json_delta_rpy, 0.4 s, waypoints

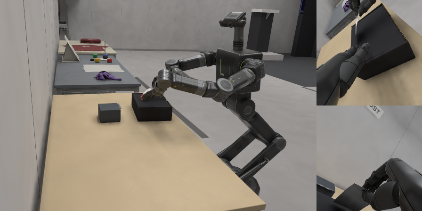R 568 5 169, 84 -9 -53, 52 -10 85, 0, tips 16 40 124, 21 50 125, 4 52 125, -13 50 121, -27 49 109. L 618 219 104, 0 -7 -100, -8 99 -7, 30, tips 56 -104 74, 27 -144 97, 4 -154 102, -17 -145 97, -39 -123 85. Base. Camera 1076 1607 594, -30 -90 -31, -95 30 5

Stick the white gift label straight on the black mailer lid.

{"right": {"position": {"x": -14.8, "y": 1.6, "z": -27.6}, "rotation": {"roll": 0.2, "pitch": 3.5, "yaw": 0.1}, "thumb": {"thumb_x": 0.1, "thumb_y": 7.3, "thumb_z": -2.3}, "index": {"index_x": -1.4, "index_y": -4.9, "index_z": -2.1}, "middle": {"middle_x": 0.2, "middle_y": -2.4, "middle_z": -1.1}, "ring": {"ring_x": 0.2, "ring_y": 0.6, "ring_z": 0.6}, "little": {"little_x": 0.2, "little_y": 0.7, "little_z": 0.0}}, "left": {"position": {"x": -8.1, "y": -63.0, "z": -8.2}, "rotation": {"roll": 0.0, "pitch": -0.1, "yaw": 0.0}, "thumb": {"thumb_x": 0.6, "thumb_y": 0.2, "thumb_z": 0.1}, "index": {"index_x": -0.1, "index_y": 0.2, "index_z": 0.3}, "middle": {"middle_x": 0.1, "middle_y": 0.4, "middle_z": 0.5}, "ring": {"ring_x": -0.4, "ring_y": 0.2, "ring_z": 0.1}, "little": {"little_x": -0.4, "little_y": 0.1, "little_z": -0.3}}}
